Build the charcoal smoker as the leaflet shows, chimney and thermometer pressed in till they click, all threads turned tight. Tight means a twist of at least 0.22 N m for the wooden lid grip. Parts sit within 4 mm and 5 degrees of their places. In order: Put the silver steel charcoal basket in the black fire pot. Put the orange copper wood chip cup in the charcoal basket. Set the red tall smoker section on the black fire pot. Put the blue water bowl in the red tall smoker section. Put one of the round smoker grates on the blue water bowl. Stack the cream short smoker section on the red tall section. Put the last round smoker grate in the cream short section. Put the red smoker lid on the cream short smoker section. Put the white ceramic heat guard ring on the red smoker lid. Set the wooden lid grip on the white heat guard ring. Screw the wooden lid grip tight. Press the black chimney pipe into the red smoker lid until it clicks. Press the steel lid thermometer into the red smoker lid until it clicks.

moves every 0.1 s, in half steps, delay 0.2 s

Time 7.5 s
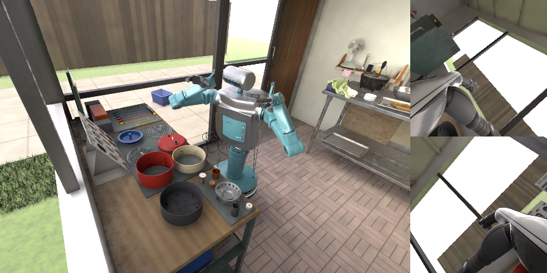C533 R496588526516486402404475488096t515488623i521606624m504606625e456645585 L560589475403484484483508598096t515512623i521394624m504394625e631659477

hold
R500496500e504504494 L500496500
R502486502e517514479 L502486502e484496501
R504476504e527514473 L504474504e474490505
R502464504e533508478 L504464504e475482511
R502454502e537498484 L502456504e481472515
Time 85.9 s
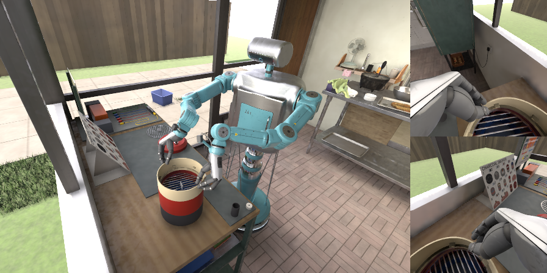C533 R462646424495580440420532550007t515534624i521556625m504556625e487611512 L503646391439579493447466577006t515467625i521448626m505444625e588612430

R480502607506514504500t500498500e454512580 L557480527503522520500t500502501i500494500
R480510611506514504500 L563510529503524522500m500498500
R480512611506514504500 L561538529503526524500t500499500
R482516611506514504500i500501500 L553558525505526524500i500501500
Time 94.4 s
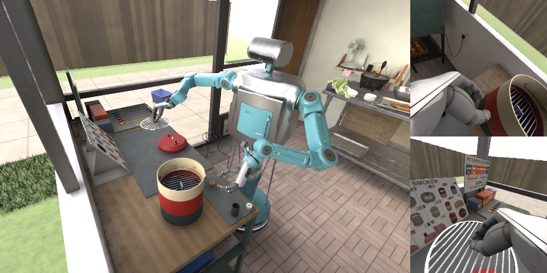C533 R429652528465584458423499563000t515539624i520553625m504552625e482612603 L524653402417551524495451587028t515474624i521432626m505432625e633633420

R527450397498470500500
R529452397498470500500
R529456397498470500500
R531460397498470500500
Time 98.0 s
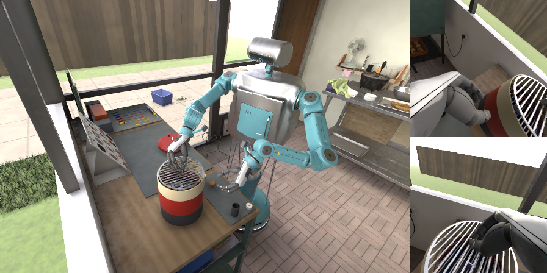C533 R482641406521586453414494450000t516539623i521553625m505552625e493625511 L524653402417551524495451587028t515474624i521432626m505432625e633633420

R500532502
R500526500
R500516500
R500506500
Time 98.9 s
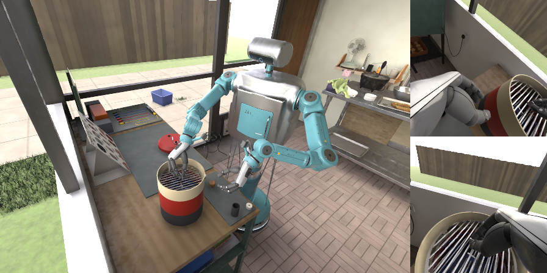C533 R482650406521586453414494450000t516539623i521553625m505552625e495629513 L524653402417550524495451587028t515474624i521432626m505432625e633633420

R502500500500510500500t500499500i500501500m500501500 L502488546t500513500i500487500m500487500
R500498502502510500500t500499500i500501500 L499494556t500516500i500484500m500484500
R495480512t500499500i500502500m500502500 L497502566t500518500i500483500m500483500
R489458525500502500500t500498500i500502500 L494506574t500514500i500487500m500487500
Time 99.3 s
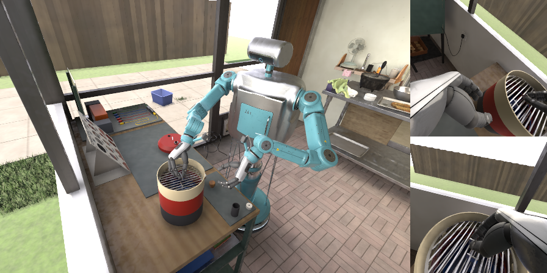C533 R482650406518586452411494455002t516537624i521554625m504553625e495629512 L524651409417550525496451587047t515484625i521422626m504422626e633634420

R484442543500506496500t500496500i500505500m500505500e469486524 L490508576e481516511
R481442557501514488500t500490500i500511500m500512500 L488510575
R478452579501520484500t500490501i500511501m500512500 L486512573
R475472599501522482500m500509500 L484514573
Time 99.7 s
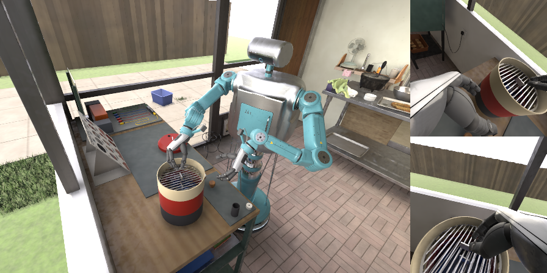C533 R479641413518585451409496459009t516534624i521558625m504557625e492628515 L523652424417550524496451587078t515500625i521407626m504407626e630637423

R474490611501524480500i500503500m500504500 L480512573
R476508613499524480500 L478514573502502500500e461518524
R480520613497524480500 L476514571e457516524
R482528613495524480500e483536597 L472514569e454516530
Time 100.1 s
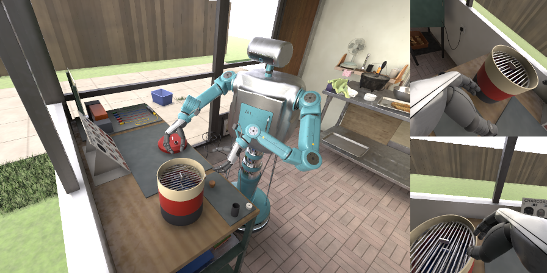C533 R474636433520583447404508475027t515525625i521568626m504568625e485631526 L519654440417550525496451587079t515501625i521406626m504406626e623642427

R482534613495524480500 L469514566e452516534
R482538611495524482500 L467514566e452514538
R484542611493524482500 L467516566e450514539
R486542609491524482500 L465518564e450512539
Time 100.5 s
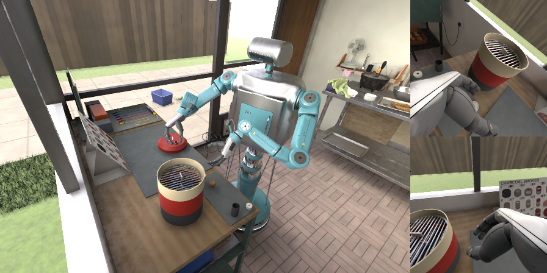C533 R471641457522577440403521491028t515525625i521568625m504568625e482639546 L513658454417550526497450587079t515501625i521406626m504406626e614646433

R486544609489524483500 L461518562e452508542
R486546609489524485500 L457516560e452506544
R486546609489524485500 L457518560e454504546
R486548605487522485500e564502625 L455518558e452492536
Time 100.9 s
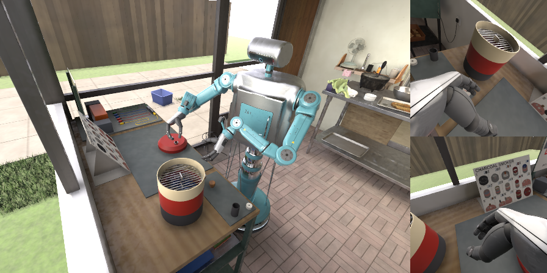C533 R467650479519569431406532506028t515525625i521568625m504568625e485644572 L505661468417550526497450587079t515501625i521406626m504406626e604648442

R487548603485522487500e584508615 L453518554e449474523
R489550604485524489500 L455520548e449466515
R489552602486524491500 L460522540e459476522
R489552594486522493500 L466524532
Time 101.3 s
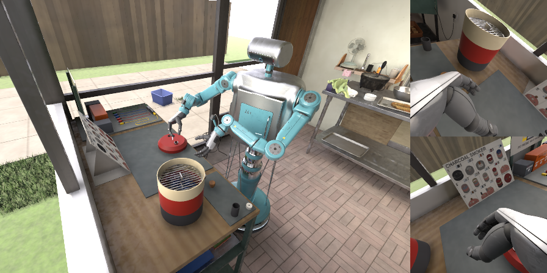C533 R464659501513560421411543517028t515525625i521568625m504568625e498645598 L496665480417550526497450587079t515501625i521406626m504406626e593646450

R490548572488518495500 L475522523
R494540548492514496500 L483520515500502500500
R497524524496508498500 L492512508
hold
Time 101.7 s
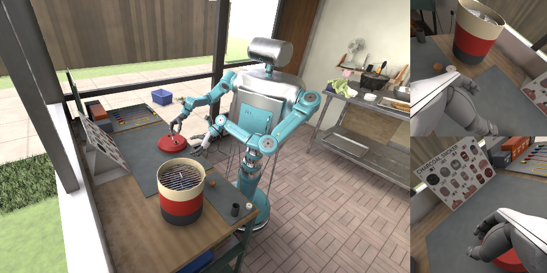C533 R462669519504551414416549525028t515525625i521568625m504568625e520647612 L489670486417550526497450587079t515501625i521406626m504406626e586643455

L500500500
hold
hold
B499495496
B496483484
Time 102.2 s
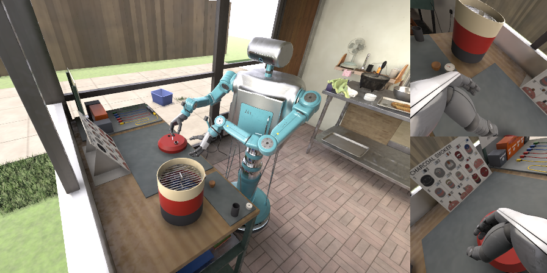C533 R462671520502550414417550526028t515525625i521568625m504568625e524647613 L488671487418550526497450587079t515501625i521406626m504406626e586644457

B493469470
B491459460
B490458460
B492467468
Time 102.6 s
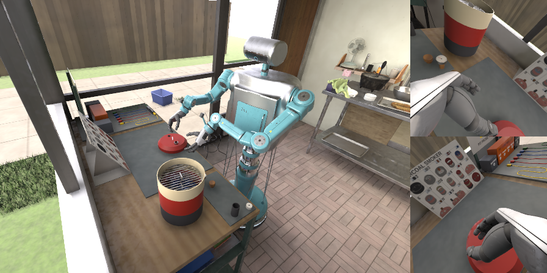C533 R457671532498551414419549531028t515525625i521568625m504568625e523648622 L482671497419550530502450587079t515501625i521406626m504406625e578644463

B496483483
hold
hold
hold
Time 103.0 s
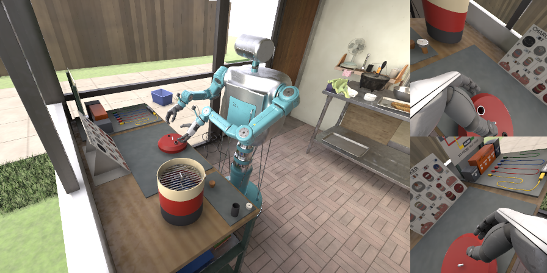C533 R448671558490550414422550538028t515525625i521568625m504568625e523647641 L470671521422550538510451586079t515501625i521406626m504406626e562644477

hold
hold
hold
R502522498 L500522498
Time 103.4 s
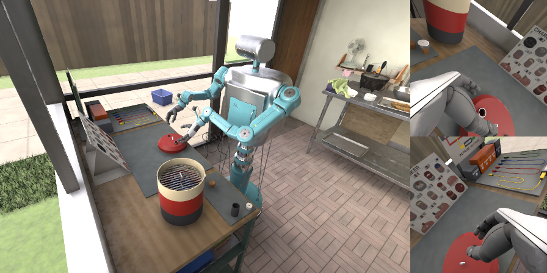C533 R449671557490550414422550538028t515525625i521568625m504568625e523647640 L470671520422550538510450586079t515501625i521406626m504406625e563644476

R502544500t500495500i500506500m500505500 L498544498
R502556500t500489500i500512500m500511500 L498558498
R502558500t500484500i500516500m500515500 L498558498500498500500e509514511
R502552500t500483500i500517500m500517500 L500552500e506510508
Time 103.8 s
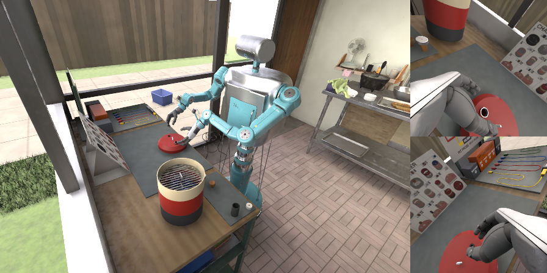C533 R449677557490550414422550538034t515523625i521571625m504571625e525649639 L470677519422550538510450586079t515501625i521406626m504406625e564645477

R500544500t500484500i500515500m500515500 L500542500e507510510
R500538500 L500538500e513518515
R502538500 L500538500e517522521
R500536500 L502538500
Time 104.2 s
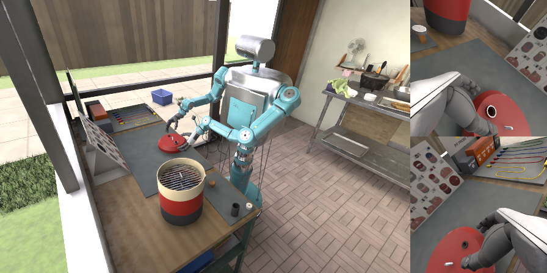C533 R449686557490550414422550538070t515505625i521590626m504590626e528651637 L470686519422550537509450586079t515501625i521406626m504406625e565648479

R500532500 L502532500
R500520500 L500520500
R500508500
L500500500
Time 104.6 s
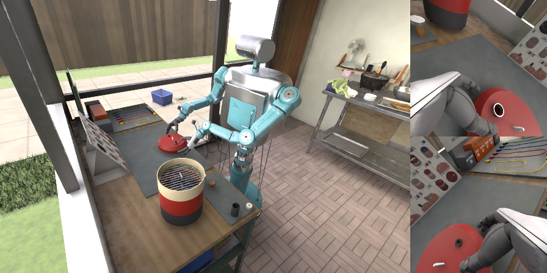C533 R449694557490550414422550538080t515499625i521594626m504594626e529653635 L470694519422550537509450586079t515501625i521406626m504406625e568651483

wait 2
R504500494 L496500506
R507500488 L493500514
R509500484 L491500518
R509498482 L491500516
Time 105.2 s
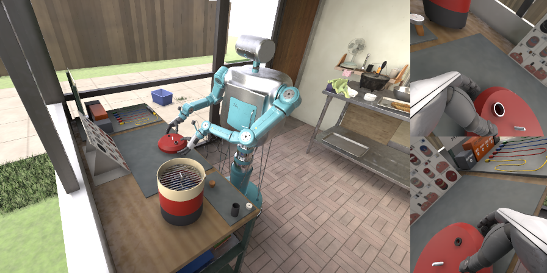C533 R450695556490550414422550538080t515499625i521594626m504594626e530654635 L469695520422550537509450586079t515501625i521406626m504406625e568652484

R509496484 L491496514
R507492484 L491490516i500501500
R507484488i500496500 L493482514
R505476490i500494501m500494500 L495474512i500504500
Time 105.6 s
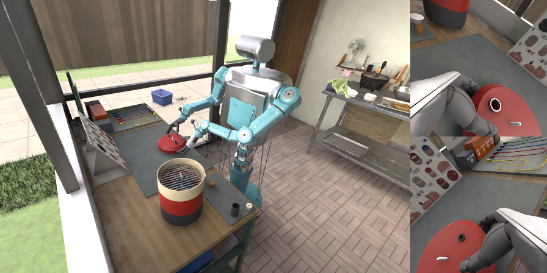C533 R451694554490551415422549539084t515499625i521598625m504598625e531655633 L468695522422551536508451587082t515501625i521404625m504403625e566651487

R504472492i501492501m500492500e489492509 L497468510i500507501m500507501
R504472492i501491501m500491500 L497468510m500509500
R504482492i501491502 L495478510i501509501m500510500
Ri500491502m500491501 Li501509501m500510500
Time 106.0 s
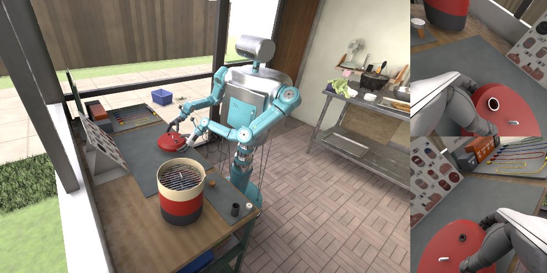C533 R451690553489551415422549539085t515499625i521598624m504599625e531655633 L468690522422551535507451587085t515501625i521401624m504400625e566650487

Ri500490502m500490501 Li501510502m500510501
Ri500489502m501490501 Lm500510501
Rm501490500 Li500510502m501511501
Ri501489501m501490500 Li500510501m501511500
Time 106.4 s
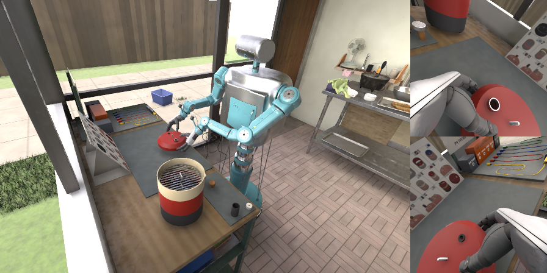C533 R451689553489551415422549540083t515499625i521597625m504597625e530655634 L468689522422552535507451587083t515501625i521403625m504402625e565650486

Rm501490500 Li500511501m501511500
Rm501490500 Lm500511500
Ri500489501m500490500 Lm500511501
Li501510501
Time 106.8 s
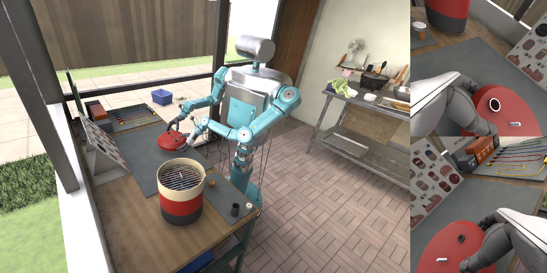C533 R451689554489552415422549540082t515499625i521595625m504596625e530655634 L468689522422552535506451587081t515501625i521404625m504404625e565650486

Rm500490500 Lm501511500
R507484484 L495480514i501510501
R507460478m500489500 L496454508i500510501m501512500e491486484
R508438466i500489501 L496432496i500510501
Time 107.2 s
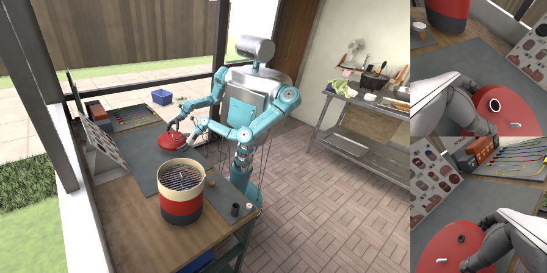C533 R451688554489552415422549540081t515499625i521595625m504595625e530655634 L468689521422552534506451587080t515501625i521405625m504405625e565650486

R510426452 L497422482e492478460
R513424441 L500420468e489466441
R516426431496496498500i500489501 L502422460m500511500e493464438
R516432425 L502428454504508502500e507478446
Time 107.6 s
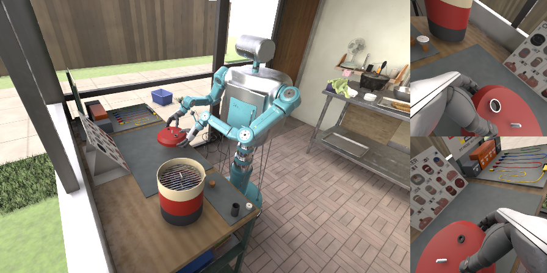C533 R451676549488552415422548541081t515499625i521595625m504595625e526655632 L469676516422552534506451587080t515501625i522406625m504405625e564647480

R518436421m501489500 L505432450e515486451
R522440417 L507436446e515482449
R524442415m501489501 L509438444e517480447
R527444413m500489501 L511440442i500509501e521480449
